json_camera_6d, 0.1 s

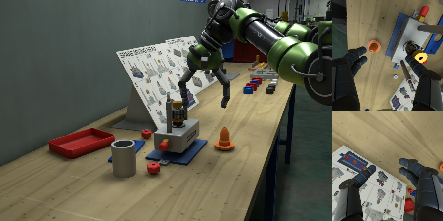R 167 -145 1234, 3 97 26, 33 23 -91, 51, tips 0 -35 145, 12 33 147, -12 33 147. L 103 -26 911, 2 96 26, -98 -3 19, 87, tips 0 50 146, 12 -54 147, -12 -54 147. Base. Camera 365, -3 -96 -26
{"right": {"position": [0.167, -0.145, 1.234], "rotation": [0.942, -0.111, 0.317, 0.335, 0.234, -0.913], "gripper": 0.051, "thumb": [0.000, -0.035, 0.145], "index": [0.012, 0.033, 0.147], "middle": [-0.012, 0.033, 0.147]}, "left": {"position": [0.103, -0.026, 0.911], "rotation": [-0.194, 0.264, -0.945, -0.981, -0.030, 0.193], "gripper": 0.087, "thumb": [0.000, 0.050, 0.146], "index": [0.012, -0.054, 0.147], "middle": [-0.012, -0.054, 0.147]}, "base": [0.000, 0.000, 0.000]}

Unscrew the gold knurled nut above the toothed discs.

{"right": {"position": [0.167, -0.145, 1.236], "rotation": [0.942, -0.112, 0.317, 0.335, 0.233, -0.913], "gripper": 0.051, "thumb": [0.000, -0.035, 0.146], "index": [0.012, 0.034, 0.147], "middle": [-0.012, 0.034, 0.147]}, "left": {"position": [0.086, -0.030, 0.928], "rotation": [-0.201, 0.264, -0.943, -0.979, -0.028, 0.201], "gripper": 0.093, "thumb": [0.000, 0.056, 0.145], "index": [0.012, -0.054, 0.147], "middle": [-0.012, -0.054, 0.147]}, "base": [0.000, 0.000, 0.000]}
